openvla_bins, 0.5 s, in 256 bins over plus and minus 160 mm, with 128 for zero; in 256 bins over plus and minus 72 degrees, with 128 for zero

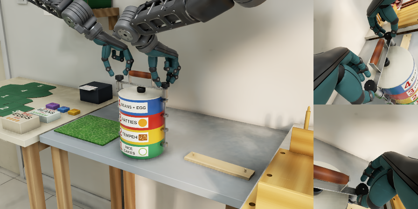R 24 -73 1050, 11 91 40, 77 -33 55, 29, tips 15 25 124, 25 70 125, 6 69 125, -11 43 56. L -128 -109 1134, 8 94 33, -98 14 -15, 29, tips 14 -25 124, 24 -70 125, 6 -69 125, -10 -43 56. Base. Camera 1294, 0 -95 -33

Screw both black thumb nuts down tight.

129 128 128 128 26 93 83 128 126 128 127 128 128 128 129 128 128 126 136 128 128 127 128 26 93 81 128 129 128 128 128 128 128 128 128 128 130 135 128 128 128
